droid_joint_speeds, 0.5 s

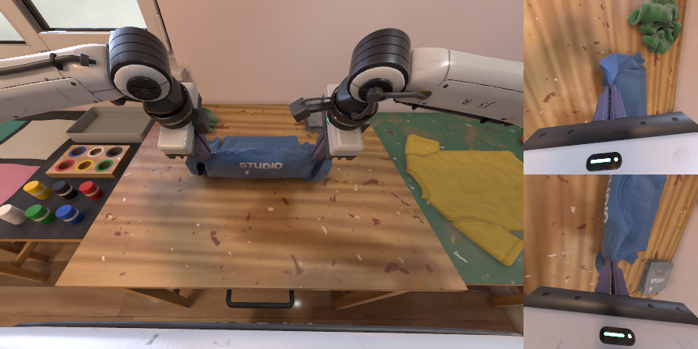R joints 94 39 -86 115 -107 89 -14, 491 -135 971, 39 0 -92, 92 1 39, 4. L joints 95 42 -87 117 74 -88 -15, 490 149 972, 39 0 -92, 92 1 39, 4. Torso joints 340. Base. Camera 146 1 1304, 63 1 -77, 1 -100 0

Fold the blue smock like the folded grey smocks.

[-0.15, 0.05, -0.06, 0.18, 0.05, 0.00, 0.14, 0.96, -0.12, 0.05, -0.10, 0.18, 0.05, 0.03, 0.14, 0.96, 0.001, 0.000, 0.000, 0.000]
